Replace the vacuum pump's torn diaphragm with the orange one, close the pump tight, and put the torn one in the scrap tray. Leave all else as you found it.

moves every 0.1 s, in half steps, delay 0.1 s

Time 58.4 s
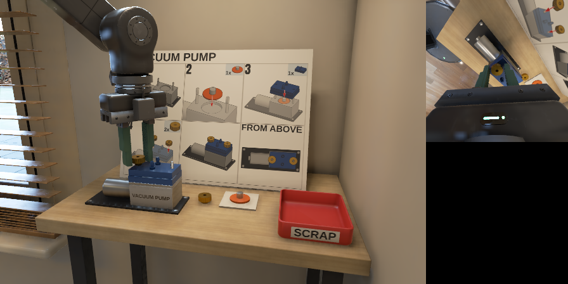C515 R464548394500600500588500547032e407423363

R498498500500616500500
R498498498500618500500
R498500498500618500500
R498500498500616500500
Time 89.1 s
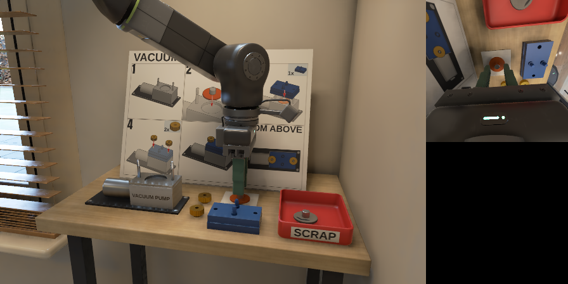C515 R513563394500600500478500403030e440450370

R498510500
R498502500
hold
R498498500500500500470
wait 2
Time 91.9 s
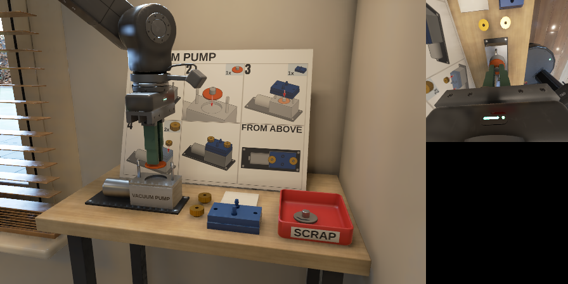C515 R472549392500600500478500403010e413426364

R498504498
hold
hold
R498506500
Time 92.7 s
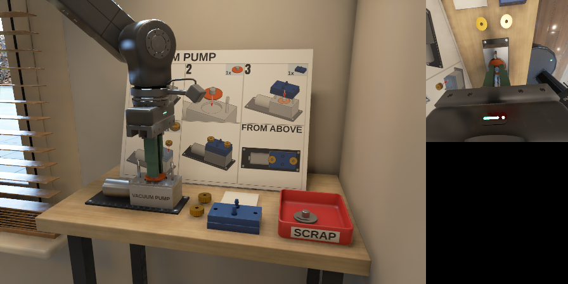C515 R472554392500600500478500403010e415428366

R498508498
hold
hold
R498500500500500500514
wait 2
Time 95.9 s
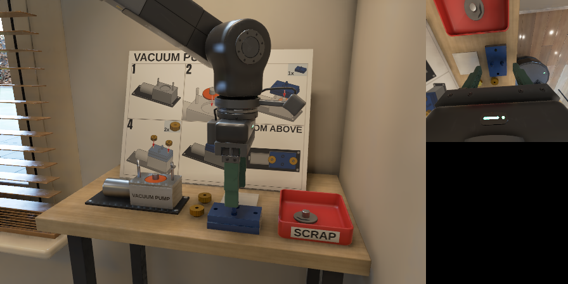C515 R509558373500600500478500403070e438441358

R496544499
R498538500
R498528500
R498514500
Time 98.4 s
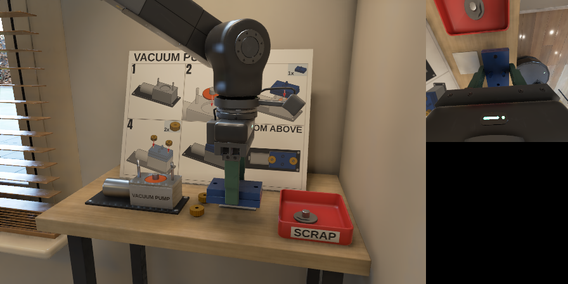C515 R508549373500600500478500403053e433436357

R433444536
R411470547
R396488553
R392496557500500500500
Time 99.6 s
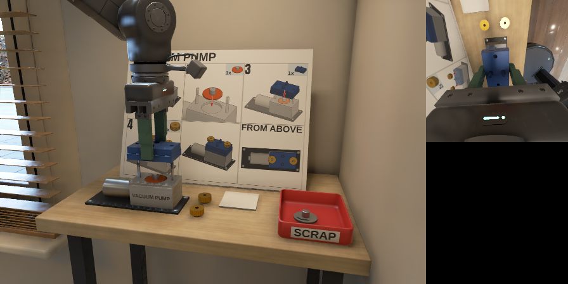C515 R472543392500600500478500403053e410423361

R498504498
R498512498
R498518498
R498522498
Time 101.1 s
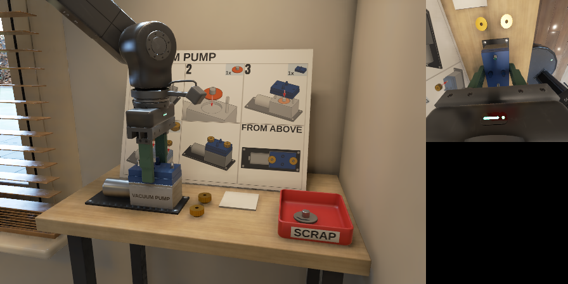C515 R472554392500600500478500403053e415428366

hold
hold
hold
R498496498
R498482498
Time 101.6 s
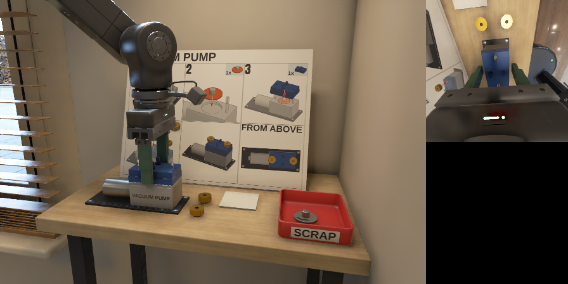C515 R472554392500600500478500403064e415428366

R500464498500500500474
R507448495
R520444486
R546460472
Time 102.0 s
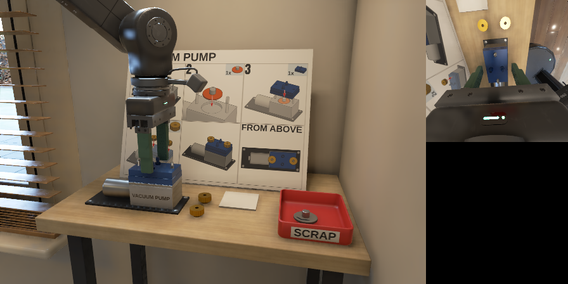C515 R473547392500600500478500403060e412425363

R568484458
R572502455
R564514460
R540540473
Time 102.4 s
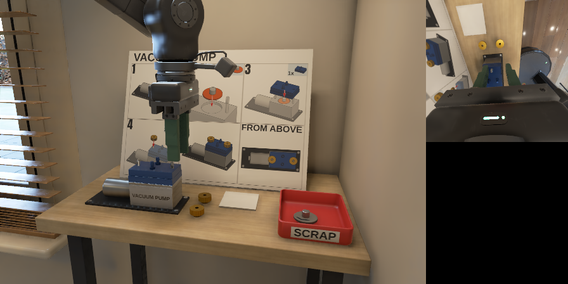C515 R488543383499600500478500403038e420428359

R518560486
R505558495
R500542498
R496520499
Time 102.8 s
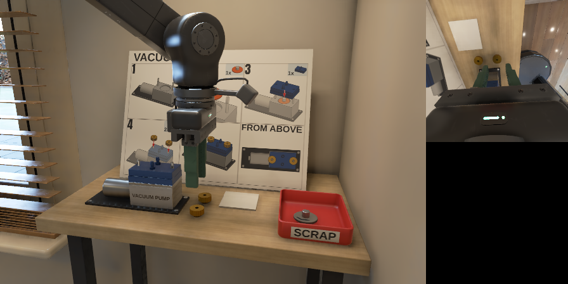C515 R492554380499600500478500403038e427434361

hold
R498498500
hold
R498502500
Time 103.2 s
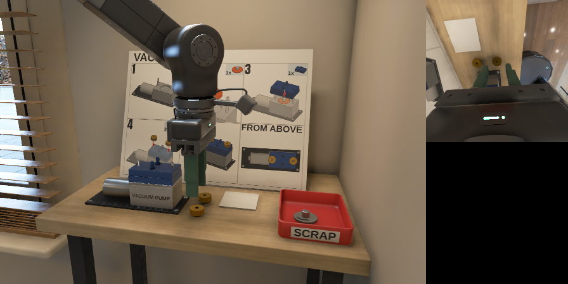C515 R492556380500600500478500403038e427434361

R498512500
R500524500
R500536500
R498540500
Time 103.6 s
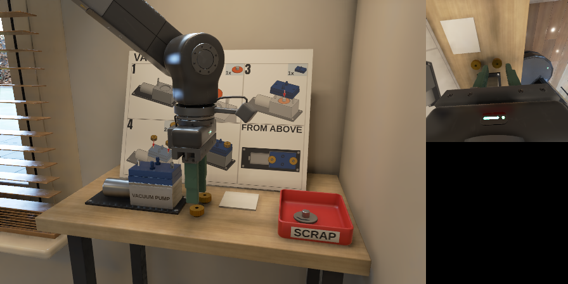C515 R493561380500600500478500403038e430437363

R498536500
R498526500
hold
R498502500
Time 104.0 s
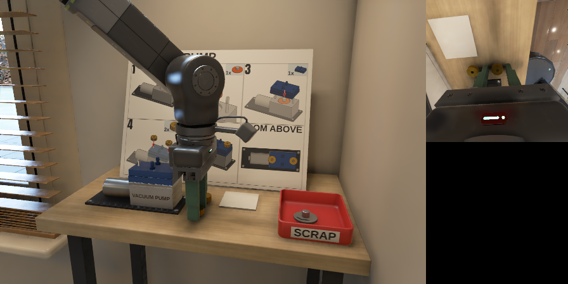C515 R492567380499600500478500403038e433440364

hold
R498498500500500500462
hold
hold
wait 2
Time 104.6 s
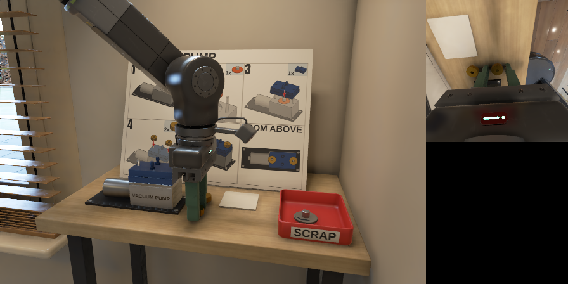C515 R492567380499600500478500403025e433440364

hold
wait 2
R498486500
R498470500500496498500
R498456500500480498500
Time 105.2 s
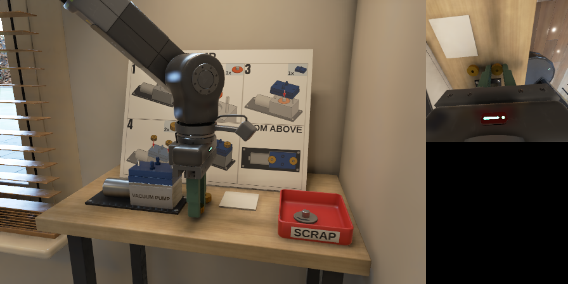C515 R492564380500600500479500402025e431438364

R498450500500458500500
R498448500500428500500
R498446498498406500500
R498446498498396500500
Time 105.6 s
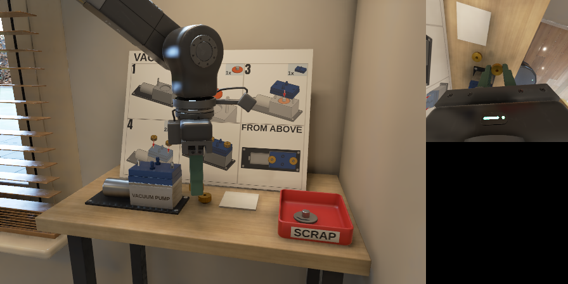C515 R492555380500600500520500402025e427434361

R498448502500394500500
R491452505500394500500
R481456510500394500500
R466468516500396500500
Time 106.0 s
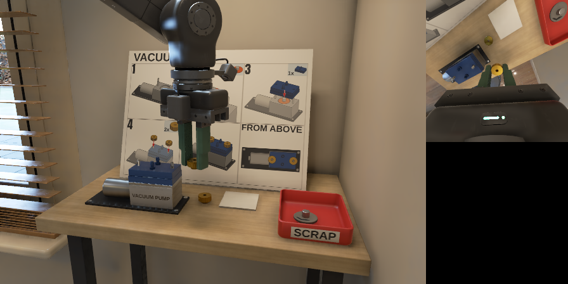C515 R491544381500600500585500447025e422429359

R457482521500396500500
R453492522500394500500
R451498522500394500500
R453498522500394500500
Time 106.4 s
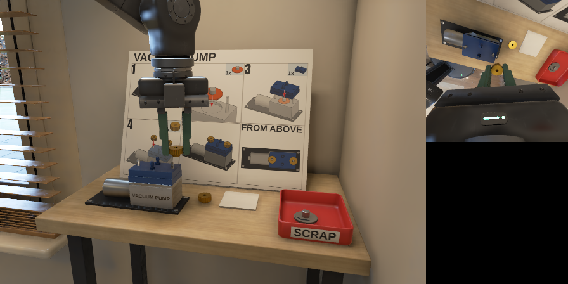C515 R482541386500600500597500524025e415425359

R453498522500394500500
R453500522500396500500
R453500522500396500500
R453500520500394500500
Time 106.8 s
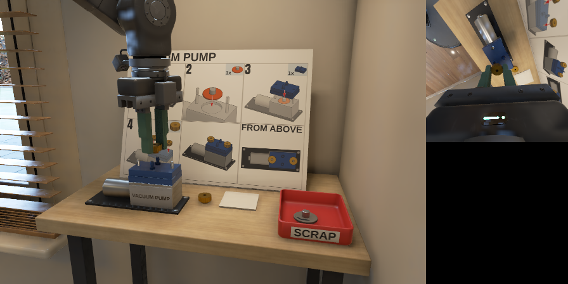C515 R471541391500600500541500591025e407422360

R457504519500400500500
R472512513502422500500
R485518506502446500500
R494512501500472500500
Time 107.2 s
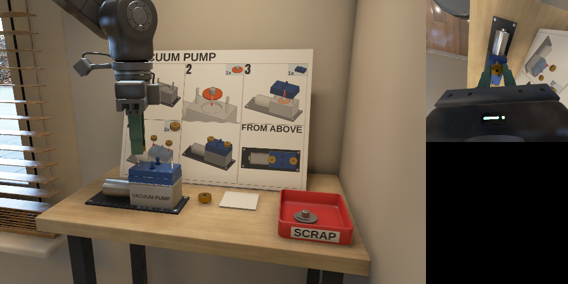C515 R464543394500600500481500598025e405421361

hold
R498498498
hold
hold
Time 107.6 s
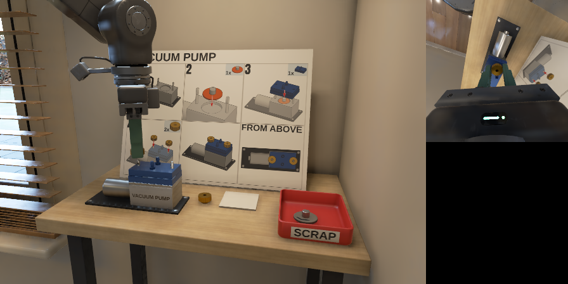C515 R464544394500600500478500598025e405421362

hold
R500506498
R500514498
R500516498
R498512500
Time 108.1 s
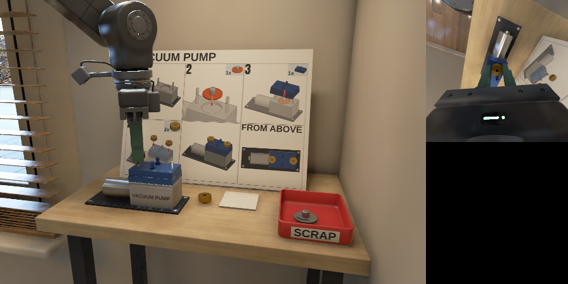C515 R464547394500600500478500598025e406423363

R498506500
hold
hold
R498502500500538500500
R498502500500580500500
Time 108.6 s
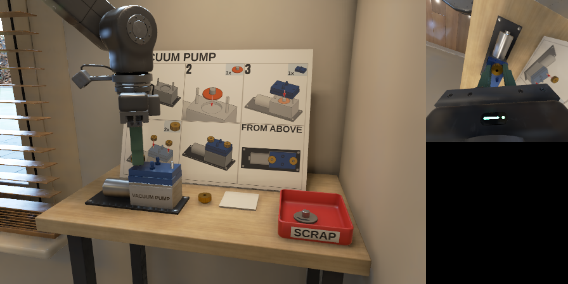C515 R464547394500600500482500598025e407423363

R498502500500602500500
R498502500500612500500
R498502500500618500500
R498502500500620500500
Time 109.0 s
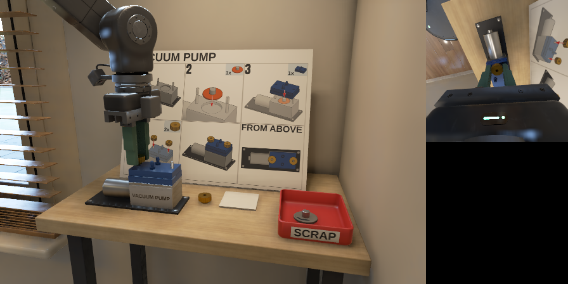C515 R464547394500600500557500582025e407423363

R498502500500618500500
R498502500500618500500
R498502500500620500500
R498502500500620500500
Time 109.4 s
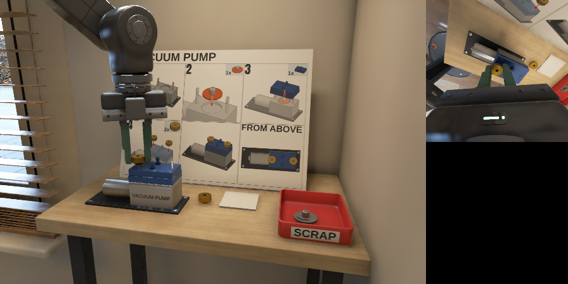C515 R464547394500600500600500507025e407423363

R498502500500618500500
R498502500500618500500
R498500500500618500500
R498500500500618500500
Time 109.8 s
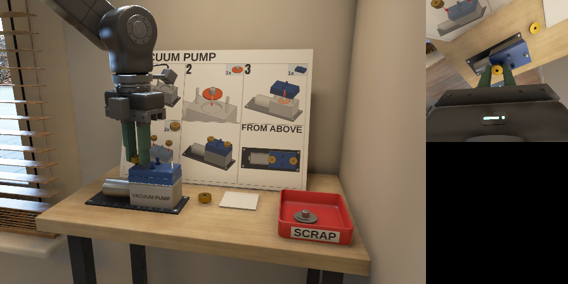C515 R464547394500600500576500434025e407423363

R498500500500618500500
R500500500500618500500
R500500500500618500500
R500500500500618500500
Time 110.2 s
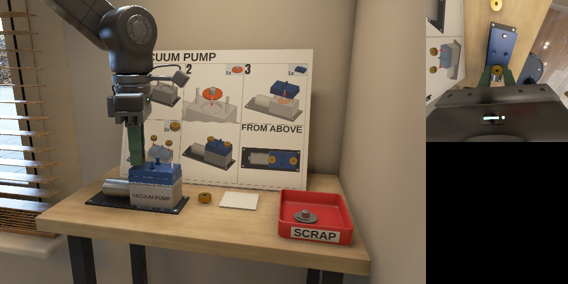C515 R464548394500600500484500401025e407423363

R500500500500618500500
R498500500500618500500
R498500500500618500500
R498500500500616500500
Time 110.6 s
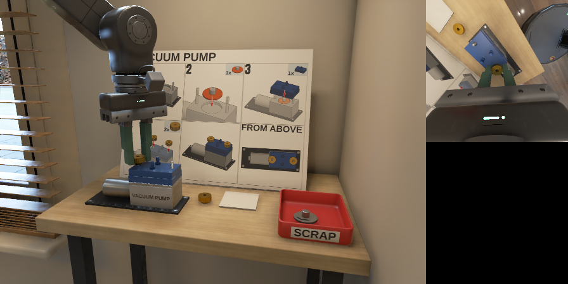C515 R464548394500600500413500451025e407423363

R498500500500606500500
R498500500500590500510
R498500500500554500507
R498500500500518500500
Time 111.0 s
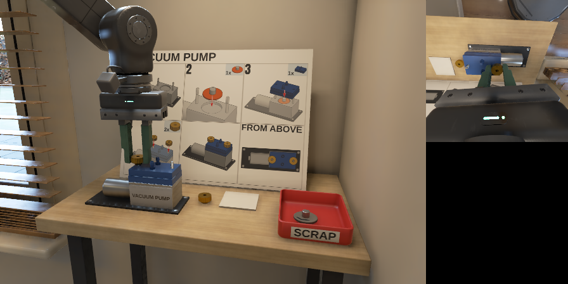C515 R464548394500600500402500522025e407423363

hold
hold
hold
hold
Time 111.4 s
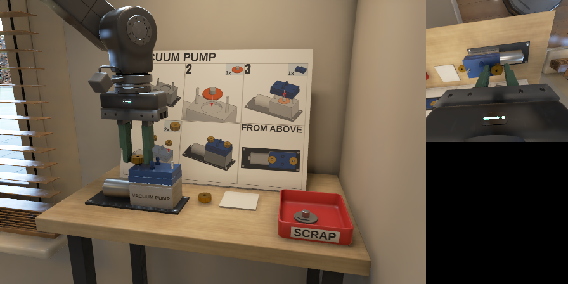C515 R464548394500600500403500525032e407423363

hold
R500498498500462500500
R500498498500420500500
R498500498500398500500
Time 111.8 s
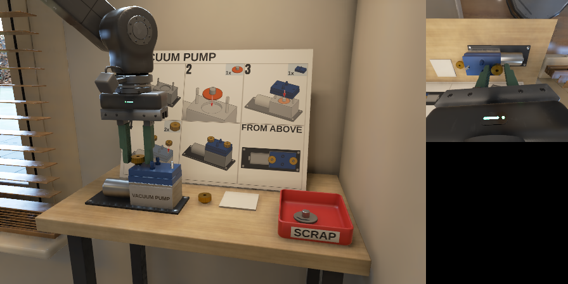C515 R464548394500600500400500496032e407423363

R498498498500388500500
R498498500500384500500
R498498500500382500500
R498498498500382500500
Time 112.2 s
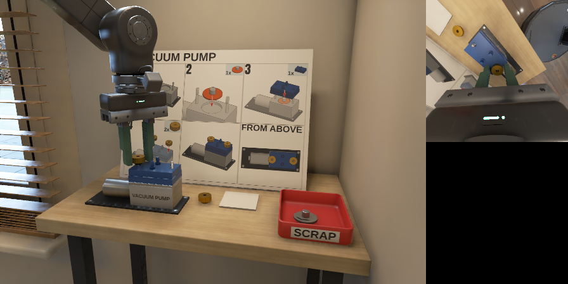C515 R464548394500600500439500420032e407423363

R498498498500384500500
R498498500500384500500
R498500500500382500500
R498500498500382500500
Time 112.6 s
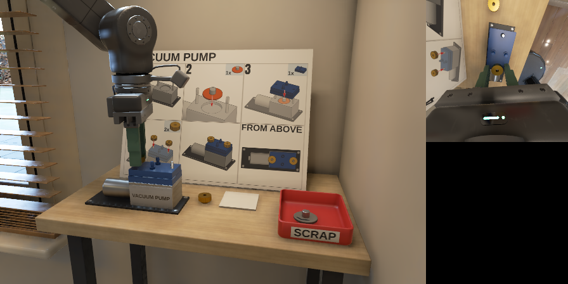C515 R464548394500600500524500403032e407423363

R498498498500382500500
R498498500500382500500
R498498500500384500500
R498498498500384500500
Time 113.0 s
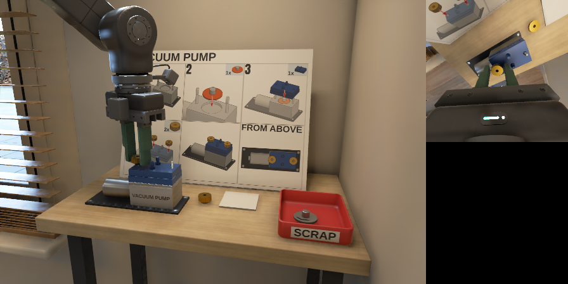C515 R464548394500600500591500458032e407423363

R500498498500382500500
R498498498500382500500
R498498500500384500500
R498498500500384500500
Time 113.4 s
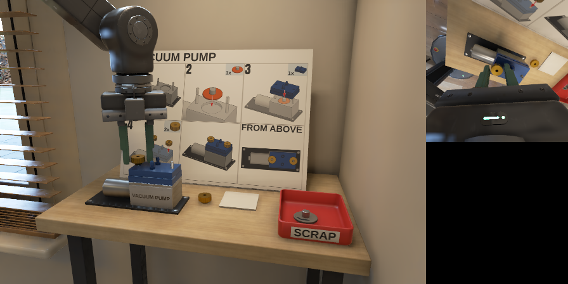C515 R464548394500600500594500535032e407423363

R498500498500382498500
R498500498500382498500
R498498500500384500500
R500498500500394500500
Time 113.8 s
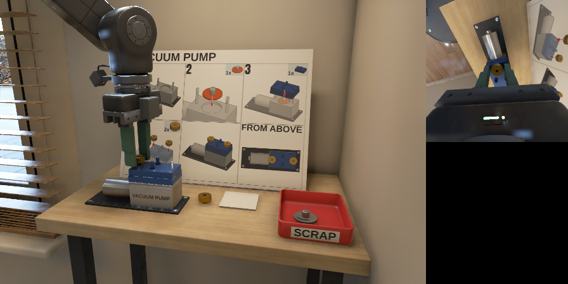C515 R464548394500600500521500598032e407423363

R500498498500410500468
R498498498500446500500
hold
hold
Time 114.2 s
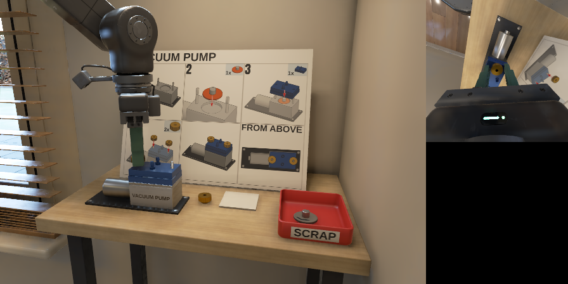C515 R464548394500600500478500598025e407423363

R498498500500500500500
hold
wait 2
R498498500500540500500
R498498500500580500500
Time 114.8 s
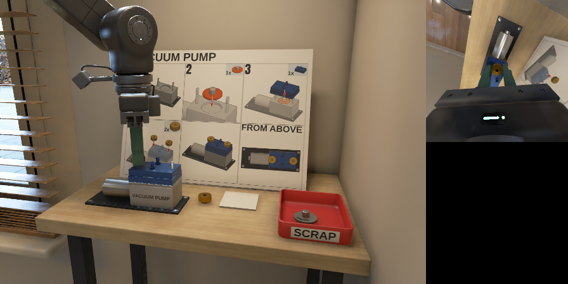C515 R464548394500600500490500599024e407423363

R498498500500602500500
R498498500500612500500
R498498500500616500500
R498498500500618500500
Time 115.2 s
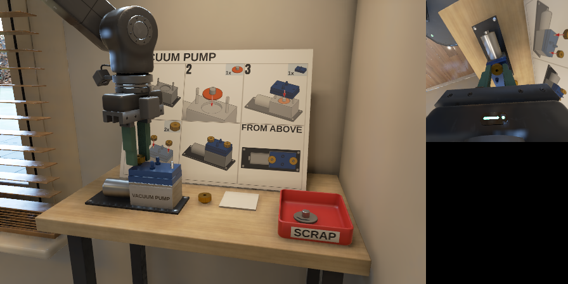C515 R464548394500600500566500575024e407423363

R498498500500618500500
R498498500500618500500
R498498500500618500500
R498498500500618500500
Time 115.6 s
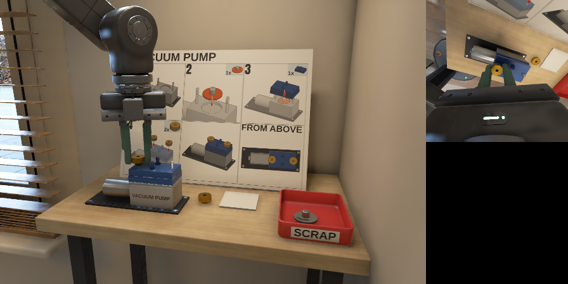C515 R464548394500600500600500495024e407423363

R498498500500618500500
R500498500500618500500
R500498500500618500500
R500498500500618500500
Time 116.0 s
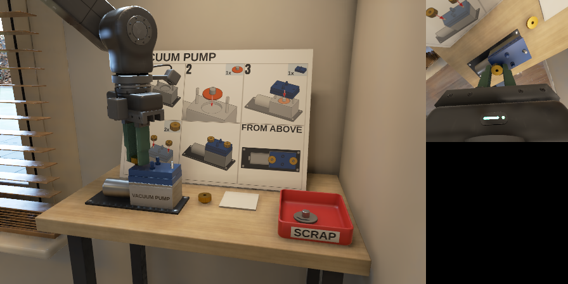C515 R464548394500600500558500419024e407423363

R500498500500618500500
R500498500500616500500
R500498500500616500500
R500498500500618500500
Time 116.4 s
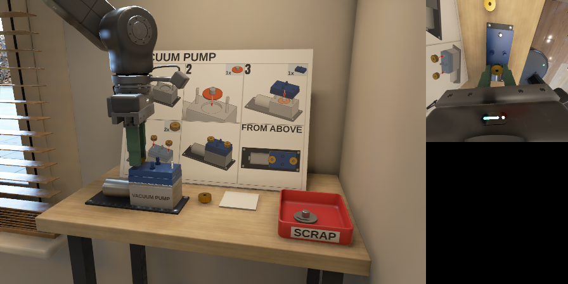C515 R464548394500600500474500404024e407423363

R500498500500618500500
R500498500500618500500
R500498500500618500500
R500498500500616500500
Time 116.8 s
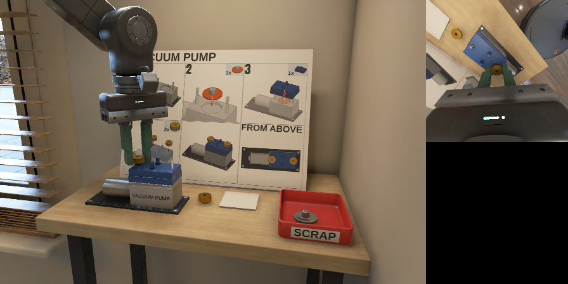C515 R464548394500600500408500461024e407423363

R498498498500606500500
R498498498500590500510
R498498498500554500508
R498498500500518500500
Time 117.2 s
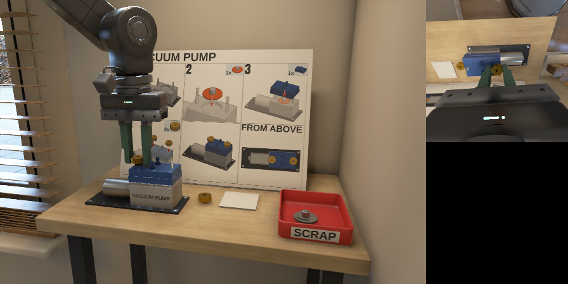C515 R464548394500600500403500524028e407423363

hold
R498500498500500500500
R498500498
hold
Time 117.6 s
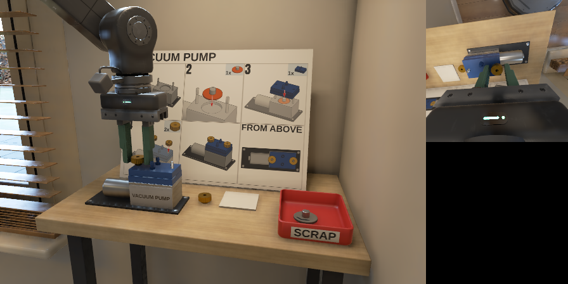C515 R464548394500600500403500525032e407423363

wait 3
R498498498500460500500
R498498498500420500500
R500498500500398500500
R500498500500388500500
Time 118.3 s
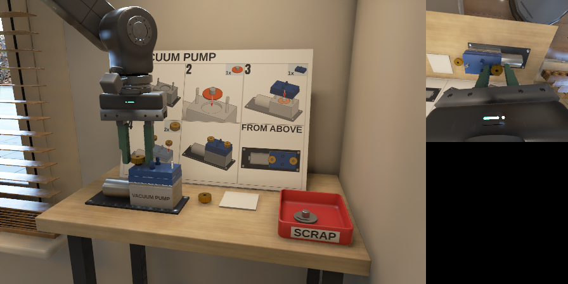C515 R464548394500600500401500486032e407423363

R498498500500384500500
R498498498500384500500
R498498498500382500500
R498500498500382500500
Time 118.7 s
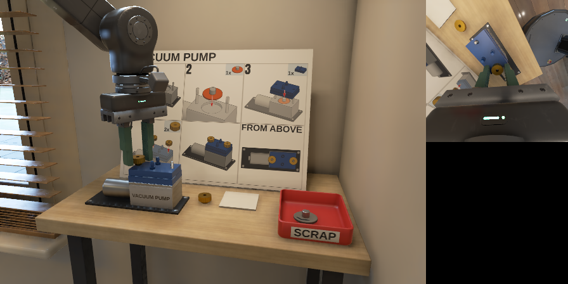C515 R464548394500600500448500414032e407423363

R498500500500384500500
R498498500500384500500
R498498498500382500500
R498498498500382500500
